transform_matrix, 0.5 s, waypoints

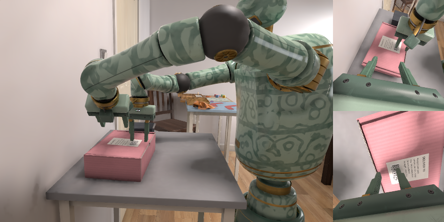R 528 55 103, 1 1 -100, 100 -7 1, 41. L 584 181 190, 4 -71 -70, -100 -5 -1, 60. Base. Camera 397 860 369, 4 -98 -20, -100 -5 2
right matrix: 0.071 0.997 0.007 0.528 0.997 -0.071 0.008 0.055 0.008 0.006 -1.000 0.103; gripper: 0.041
left matrix: 0.030 -0.999 0.040 0.584 -0.700 -0.050 -0.712 0.181 0.714 -0.007 -0.701 0.190; gripper: 0.060
base: 0.000 0.000 0.000

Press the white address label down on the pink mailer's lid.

right matrix: 0.070 0.997 0.017 0.499 0.998 -0.070 0.010 -0.026 0.011 0.016 -1.000 0.179; gripper: 0.060
left matrix: 0.032 -0.998 0.046 0.584 -0.698 -0.055 -0.714 0.180 0.715 -0.010 -0.699 0.189
